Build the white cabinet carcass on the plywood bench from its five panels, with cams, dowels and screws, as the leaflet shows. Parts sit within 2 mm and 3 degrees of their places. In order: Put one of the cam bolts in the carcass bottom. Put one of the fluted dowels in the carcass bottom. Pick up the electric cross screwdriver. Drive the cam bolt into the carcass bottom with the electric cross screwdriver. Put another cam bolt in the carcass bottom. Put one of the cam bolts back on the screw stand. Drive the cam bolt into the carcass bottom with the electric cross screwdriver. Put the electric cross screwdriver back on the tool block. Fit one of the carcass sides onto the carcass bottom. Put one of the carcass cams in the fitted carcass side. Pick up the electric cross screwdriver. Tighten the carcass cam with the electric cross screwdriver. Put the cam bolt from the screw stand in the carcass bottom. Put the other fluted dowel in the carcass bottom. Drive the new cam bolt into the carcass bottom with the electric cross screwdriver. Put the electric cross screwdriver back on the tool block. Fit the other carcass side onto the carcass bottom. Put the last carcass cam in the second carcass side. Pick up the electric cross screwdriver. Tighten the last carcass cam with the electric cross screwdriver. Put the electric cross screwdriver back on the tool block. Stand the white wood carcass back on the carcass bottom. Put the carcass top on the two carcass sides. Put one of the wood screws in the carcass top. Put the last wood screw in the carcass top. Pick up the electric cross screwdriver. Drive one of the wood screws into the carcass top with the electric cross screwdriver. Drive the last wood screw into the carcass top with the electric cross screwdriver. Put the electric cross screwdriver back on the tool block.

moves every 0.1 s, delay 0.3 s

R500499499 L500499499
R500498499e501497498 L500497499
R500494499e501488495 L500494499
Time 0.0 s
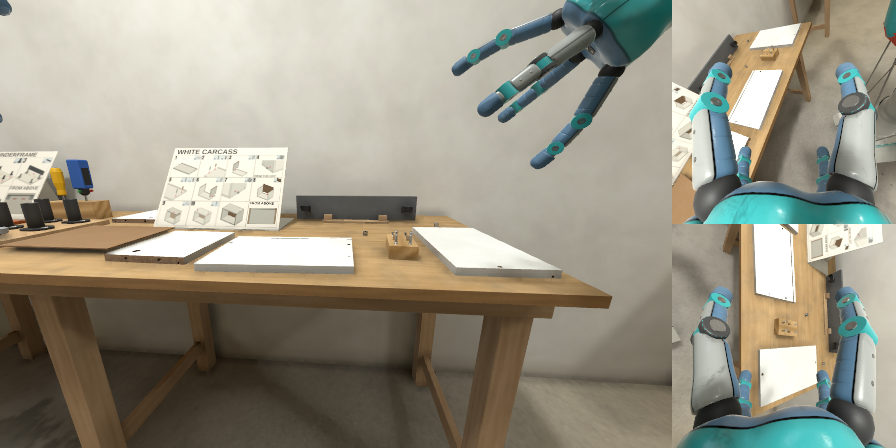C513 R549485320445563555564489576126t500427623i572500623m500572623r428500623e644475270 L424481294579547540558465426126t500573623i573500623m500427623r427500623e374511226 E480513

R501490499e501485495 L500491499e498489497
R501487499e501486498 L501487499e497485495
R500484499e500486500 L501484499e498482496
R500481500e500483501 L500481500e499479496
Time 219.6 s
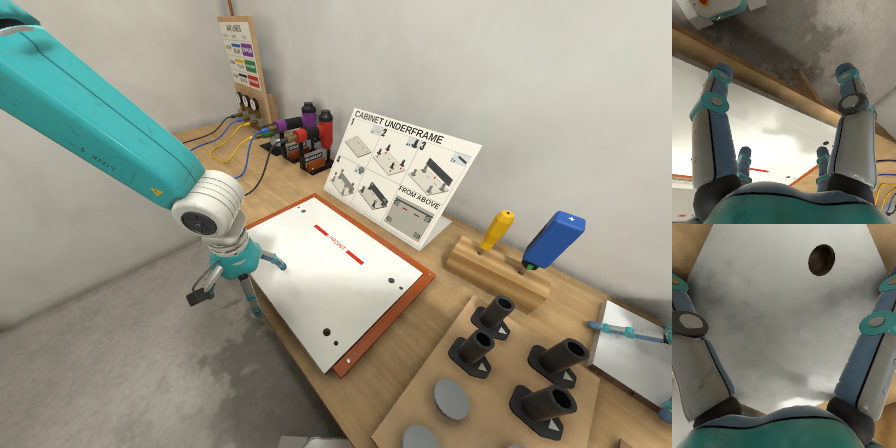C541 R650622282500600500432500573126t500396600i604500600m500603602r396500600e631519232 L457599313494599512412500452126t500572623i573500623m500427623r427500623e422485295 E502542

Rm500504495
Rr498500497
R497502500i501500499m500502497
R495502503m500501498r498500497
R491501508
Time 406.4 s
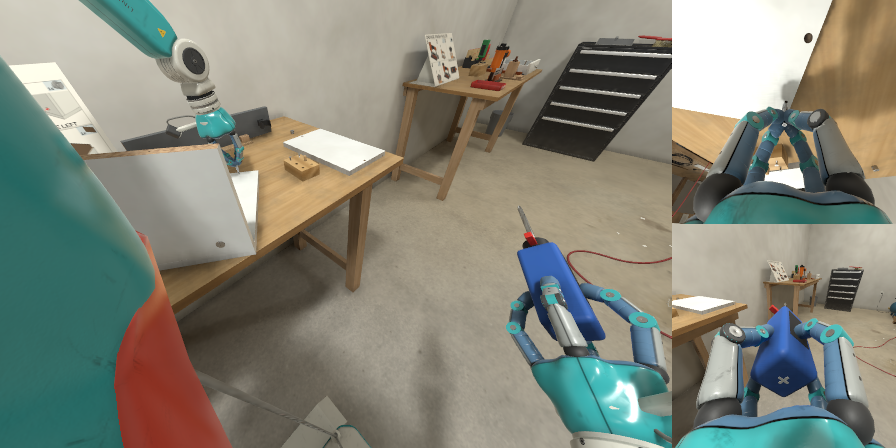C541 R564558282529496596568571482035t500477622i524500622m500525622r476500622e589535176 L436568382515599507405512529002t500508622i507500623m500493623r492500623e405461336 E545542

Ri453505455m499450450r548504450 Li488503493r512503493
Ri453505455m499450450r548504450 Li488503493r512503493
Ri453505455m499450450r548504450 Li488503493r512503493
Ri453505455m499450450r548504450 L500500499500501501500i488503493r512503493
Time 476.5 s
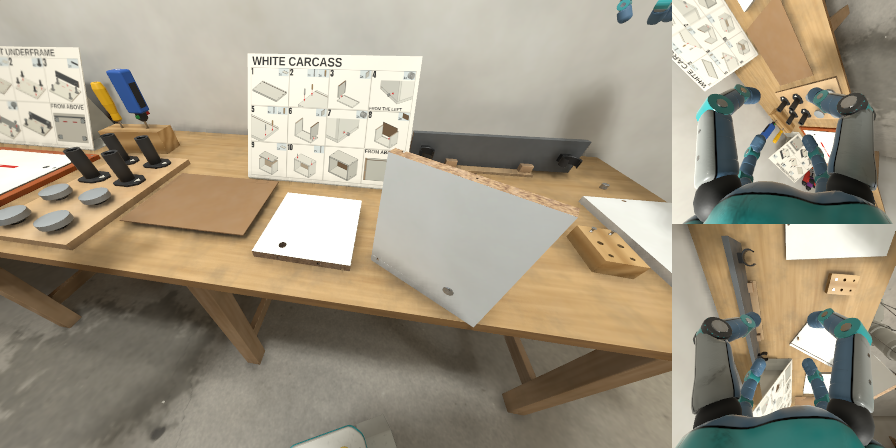C541 R622499364502600500419502441069t500459623i541500623m500541623r459500623e624462296 L406489295509582556513555418070t500542623i541500623m500458623r458500623e362449201 E485542

L498499498 B497453480
B497452485
R500498499 B496451491
hold
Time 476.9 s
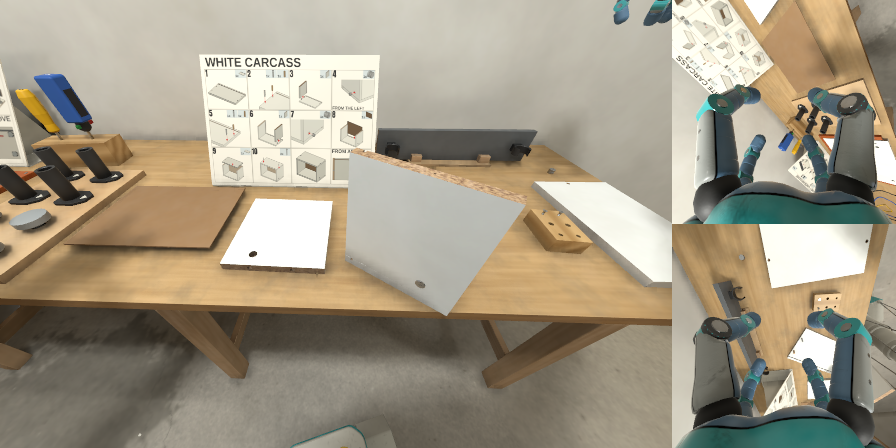C541 R623499365503600499419502442069t500459623i541500623m500541623r459500623e624462295 L406489295510582556513555418070t500542623i541500623m500458623r458500623e362449201 E485542

R499498499
hold
hold
L503502500498494496500t500503500i504500500m500496500r496500500 B500500500
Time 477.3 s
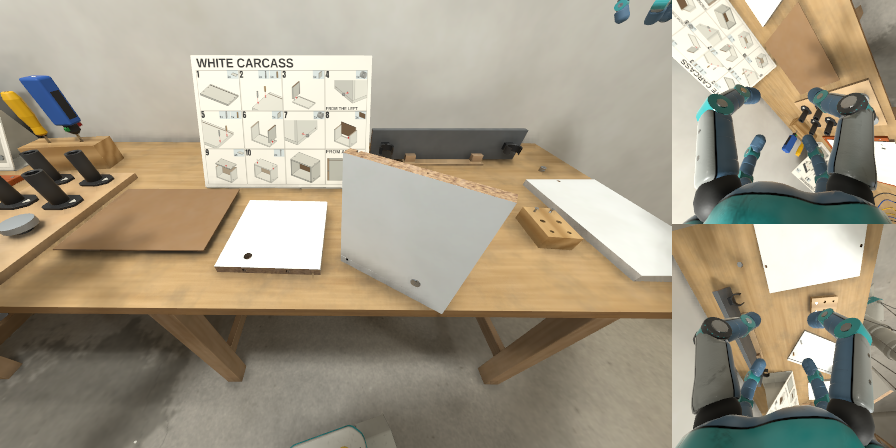C541 R622498365503600500419502442069t500459623i541500623m500541623r459500623e625462294 L406489294510582557513555418070t500542623i541500623m500458623r458500623e362449203 E485542

L505506500496486491500t500506500i506500500m500494500r494500500
L508512502494477486500i506500500
R504499497 L514516504492469482500
L517516501492465480500
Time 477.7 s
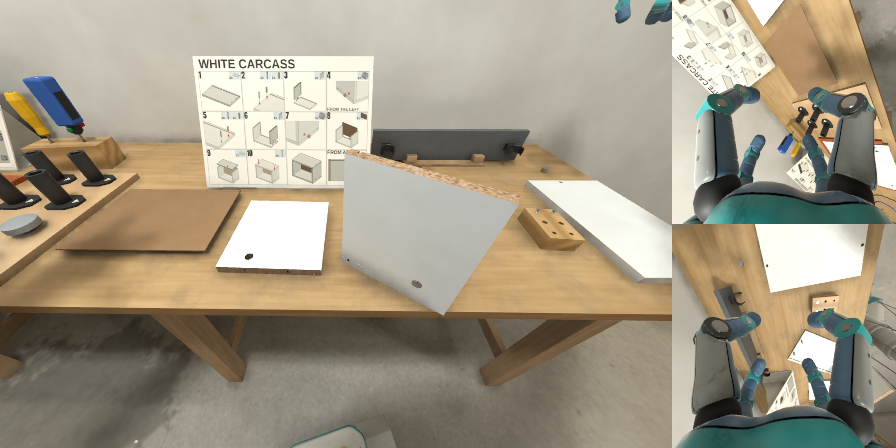C541 R622498365502600500419502441069t500459623i541500623m500541623r459500623e625462293 L407490295509583556520553418073t500543623i543500623m500457623r457500623e361449205 E485542

R501498498 L514518501492463479500
R497499502 L512519502491462480500
L512519503491461481500
L514518502491461481500e505508521
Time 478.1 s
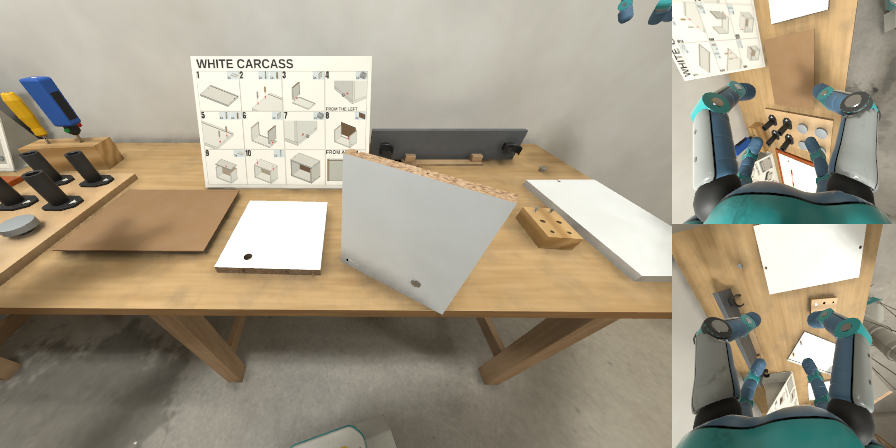C541 R623498364503600500419502442069t500459623i541500623m500541623r459500623e625462294 L412498296508586550568532434081t500548623i547500623m500453623r453500623e361453213 E485542

R500498498 L514518501492461482500
L514518501492460483500
L513519502492459484500
R500499501 L513519503492460485500
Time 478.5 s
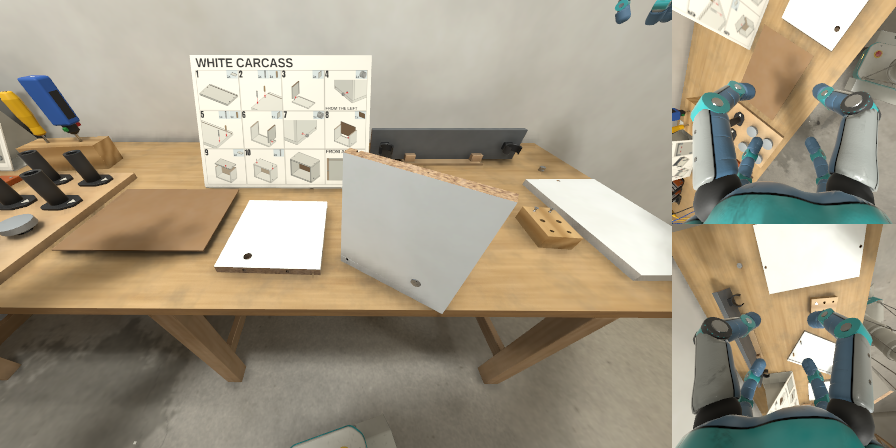C541 R623498365503600500419502442069t500459623i541500623m500541623r459500623e625462294 L418506297507590543598501482081t500548623i548500623m500453623r453500623e363458221 E485542

L514518502493460485500
L514518502493459486500
L514518502493458487500
L514518503493459488500
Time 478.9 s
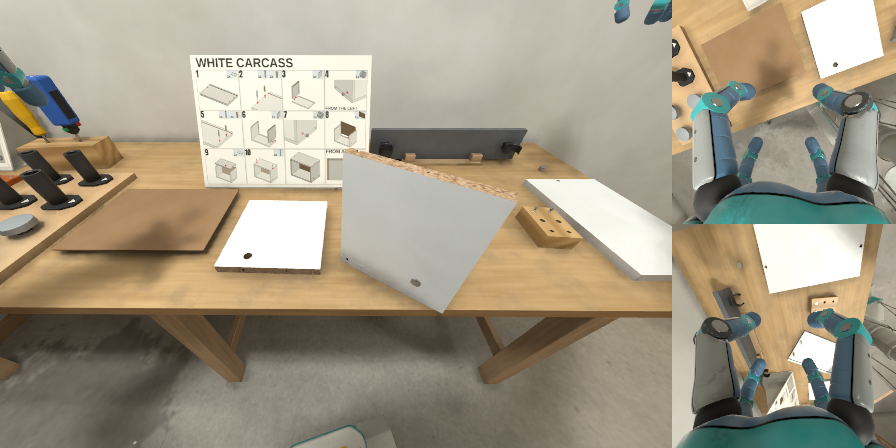C541 R622498365503600500419502442069t500459623i541500623m500541623r459500623e624462294 L423515298506593535588479542081t500548623i548500623m500453623r453500623e366464230 E485542

L514518503493458489500e511516517
L513518502493458490500e512514517
L513518502493458490500
L514519502493458491500
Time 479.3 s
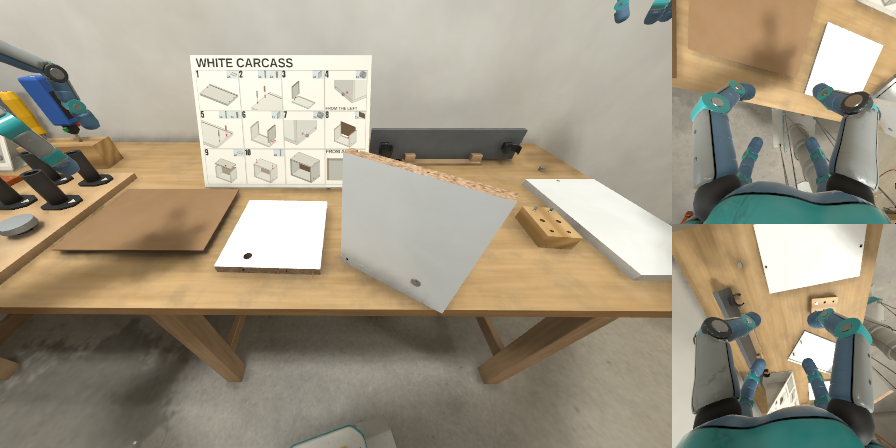C541 R622498365503600500419502442069t500459623i541500623m500541623r459500623e624462294 L430524300505596528542473587081t500548623i548500623m500453623r453500623e370472238 E485542

L514518503494457492500
L514519502494457493500
L514518502494457494500
L514519502494456495500
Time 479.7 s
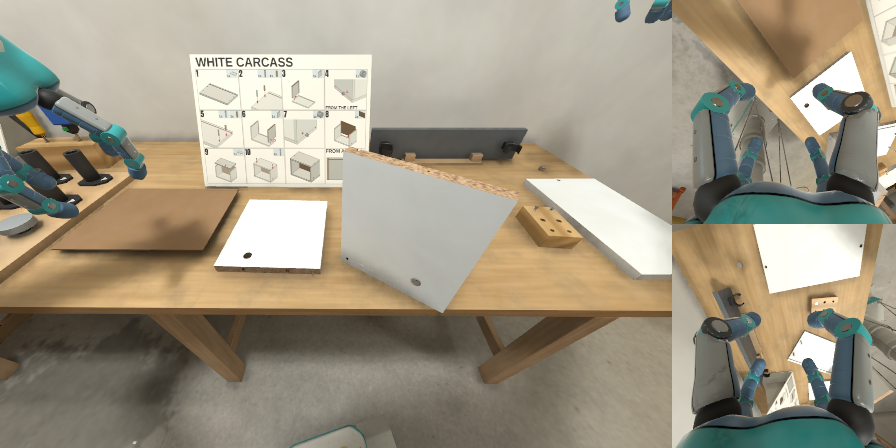C541 R622498365503600500419502442069t500459623i541500623m500541623r459500623e624461294 L435532301503598520478481596081t500548623i548500623m500453623r453500623e375478245 E485542

L513518503495457496500
L513518503495457496500
L514518503495457497500
L514518502495457498500
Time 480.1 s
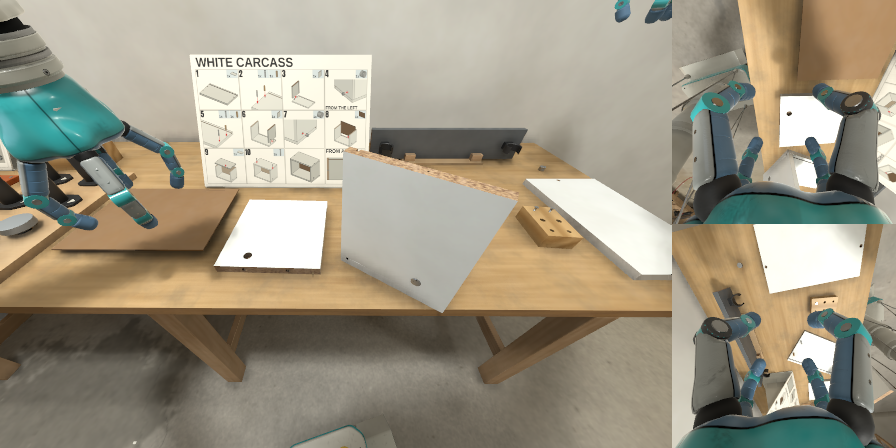C541 R622498365503600500419502442069t500459623i541500623m500541623r459500623e624461294 L441541302502599512423494563081t500548623i548500623m500453623r453500623e382488251 E485542

L513519502495458499500
L512523502496463499500
L509525501497470500500
L505523500498481500500
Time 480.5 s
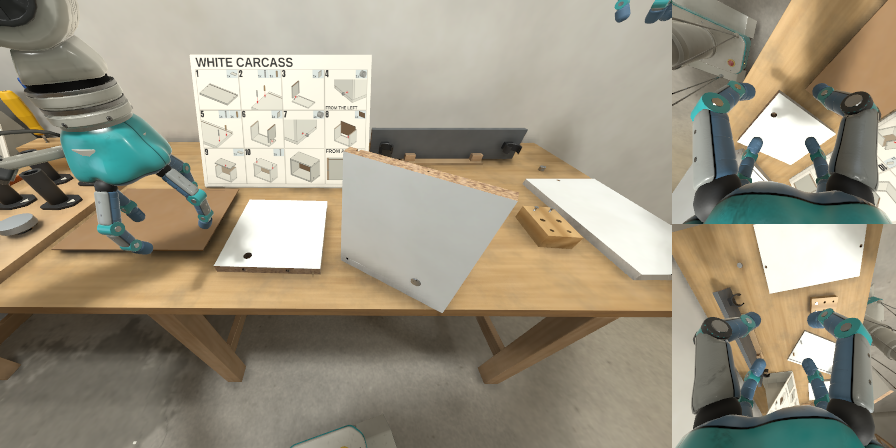C541 R622498365503600500419502442069t500459623i541500623m500541623r459500623e624461294 L447550304501600505400500504081t500548623i548500623m500453623r453500623e390496254 E485542

L503519499499492500500
L501511499500498500500
hold
hold
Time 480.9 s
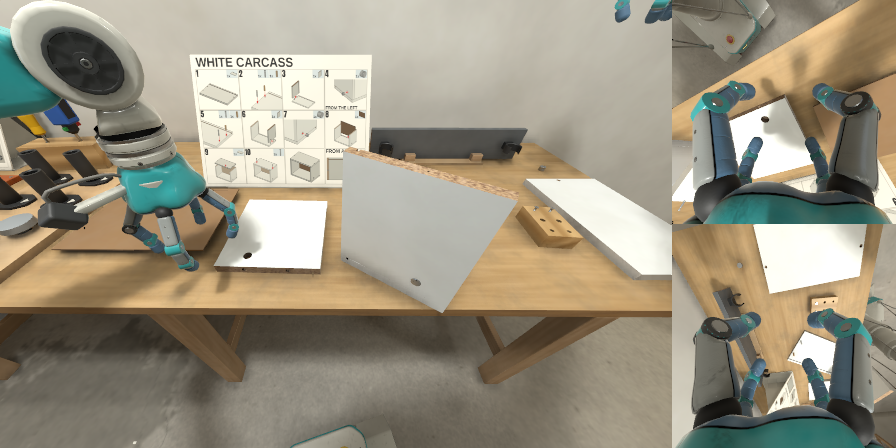C541 R622498365503600500419502442069t500459623i541500623m500541623r459500623e624461294 L450560305500600500406500466081t500548623i548500623m500453623r453500623e396504255 E485542

hold
hold
hold
L500497500
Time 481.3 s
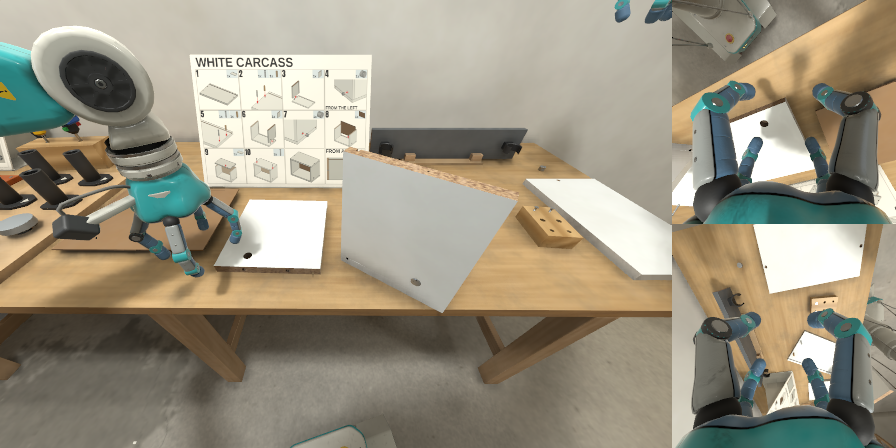C541 R622498365503600500419502442069t500459623i541500623m500541623r459500623e624461294 L451562305500600500406500466081t500548623i548500623m500453623r453500623e397506255 E485542

hold
hold
hold
L502505502
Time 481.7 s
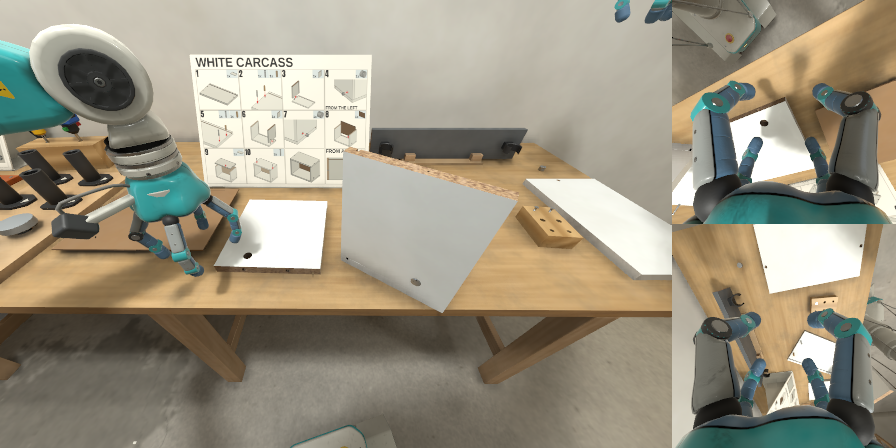C541 R622498365503600500419502442069t500459623i541500623m500541623r459500623e624461294 L450562305500600500406500466081t500548623i548500623m500453623r453500623e397506255 E485542

L503512504
L504519505500500501500
L504521506
L503520504
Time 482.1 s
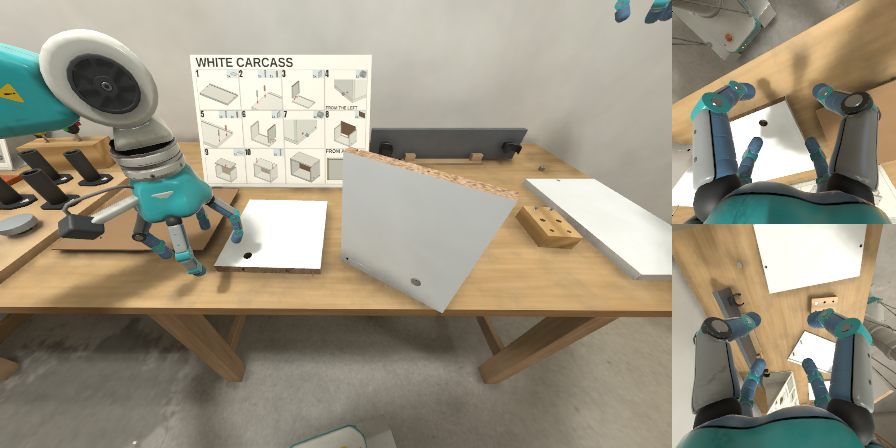C541 R622498365503600500419502442069t500459623i541500623m500541623r459500623e624461295 L451564306500600500406500466081t500548623i548500623m500453623r453500623e398506255 E485542

L501517501
L500512499
L500508499
L500506499
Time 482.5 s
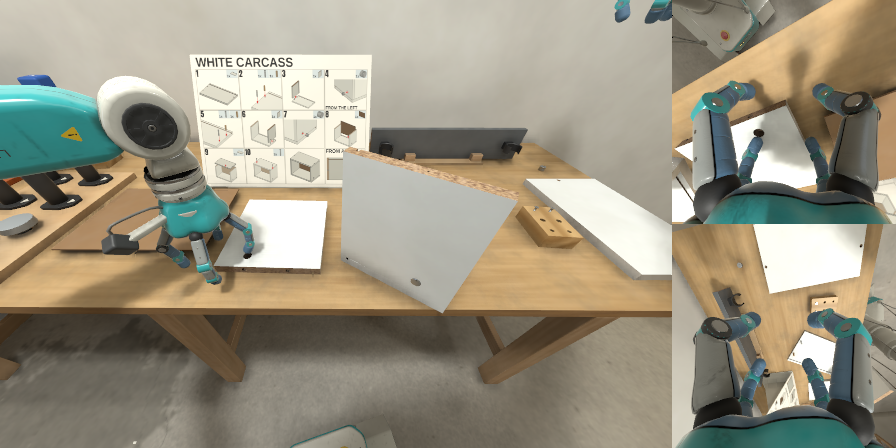C541 R622498365503600500419502442069t500459623i541500623m500541623r459500623e624461294 L452573308500600500406499466081t500548623i548500623m500453623r453500623e402509256 E485542

L501504499
L501502499m500497500
Lm500496501
hold
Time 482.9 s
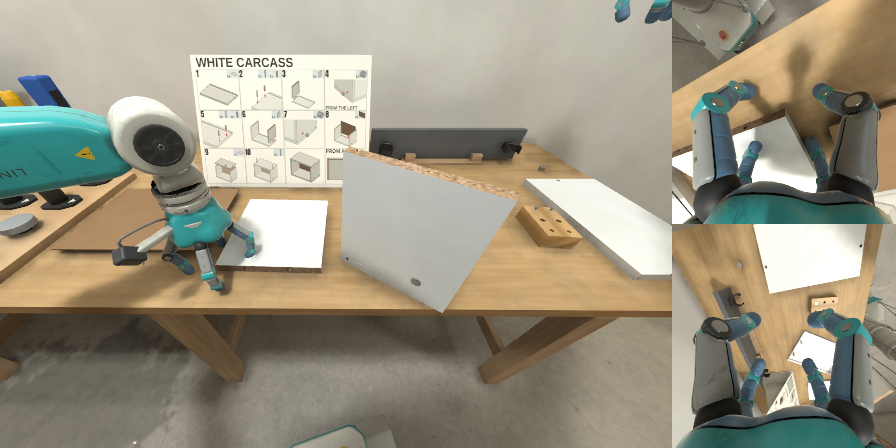C541 R622498365503600500419502442069t500459623i541500623m500541623r459500623e624461295 L452576308500600500406500466079t500548623i548500623m500455623r453500623e403511255 E485542

Lm500495501
hold
hold
L501500499m500495500
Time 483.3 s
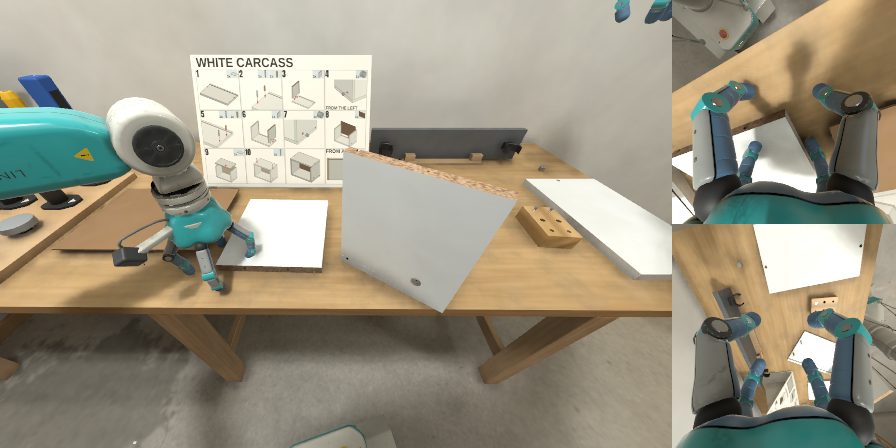C541 R622498365503600500419502442069t500459623i541500623m500541623r459500623e624461295 L452577308501600500406501466080t500548623i548500623m500454623r453500623e403511255 E485542

hold
hold
Lt500496500i496500500m500498500r504500500
Lt500495500i495500500m500499500r505500500
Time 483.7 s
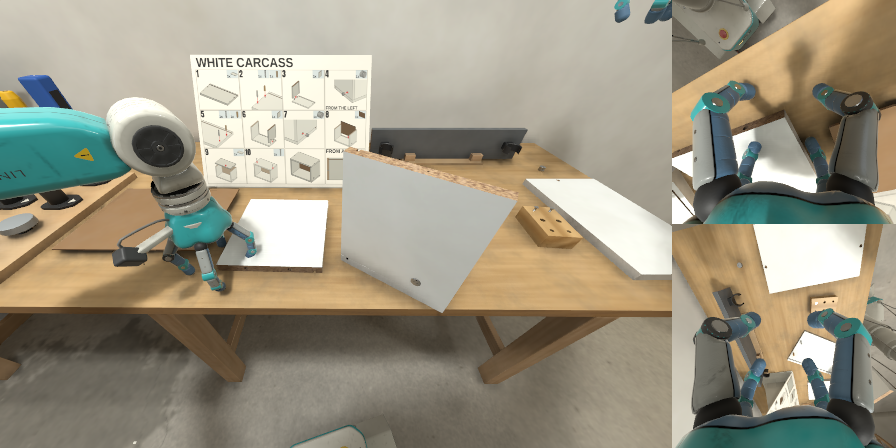C541 R622498365503600500419502442069t500459623i541500623m500541623r459500623e624461295 L452576308500600500406501466081t500548623i548500623m500453623r453500623e403511255 E485542

Lt500495500i495500500m500501500r505500500
Lt500495500i495500500r505500500
Lt500495500i495500500r505500500
Lt500495500i495500500r505500500
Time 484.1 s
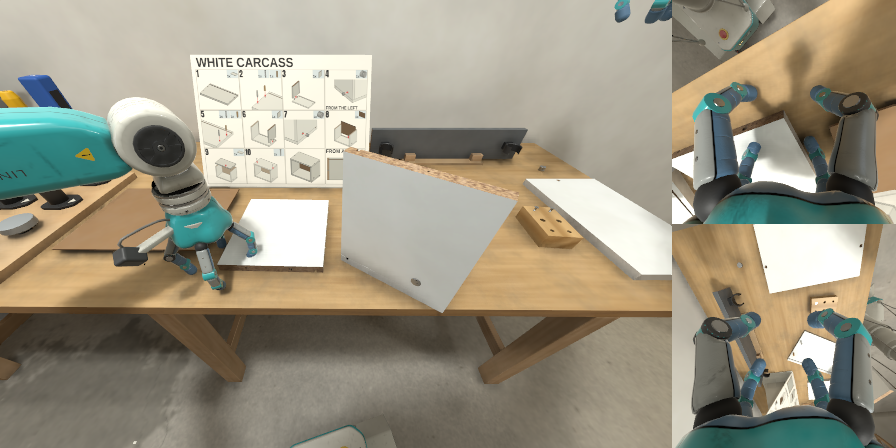C541 R622498365503600500419502442069t500459623i541500623m500541623r459500623e624461295 L452577308500600500406500466078t500544623i544500623m500452623r456500623e403511255 E485542

Lt500495500i495500500r505500500
Lt500495500i495500500r505500500
Lt500495500i495500500r505500500
Lt500495500i495500500r505500500
